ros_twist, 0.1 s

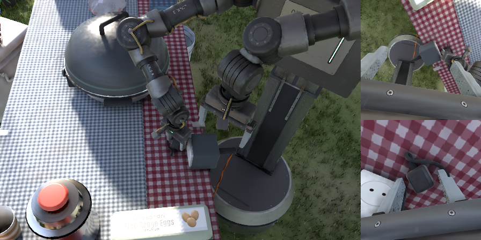R 384 -265 41, -8 2 -100, -13 -99 -1, 58. L 508 -65 429, 0 0 -100, 0 -100 0, 110. Camera 1001 76 1106, -53 -29 -79, -56 83 7

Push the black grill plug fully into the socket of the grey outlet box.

right_twist: {linear: {x: 0.001, y: 0.000, z: -0.004}, angular: {x: 0.00, y: 0.00, z: 0.00}}
right_gripper: {position: 0.058}
left_twist: {linear: {x: 0.000, y: 0.000, z: 0.000}, angular: {x: 0.00, y: 0.00, z: 0.00}}
left_gripper: {position: 0.110}
